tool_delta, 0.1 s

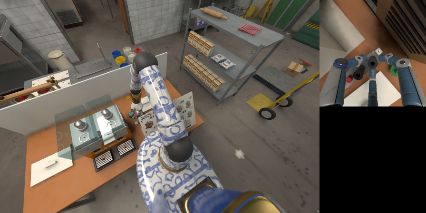R -171 795 422, -5 95 -30, -77 15 62, 33, tips 0 -25 147, 22 12 147, -21 12 146. Base. Camera 878, 0 84 55, 100 0 0

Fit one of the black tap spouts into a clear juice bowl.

R500500500500500500494t500505500i496498500m504498500 B500500500
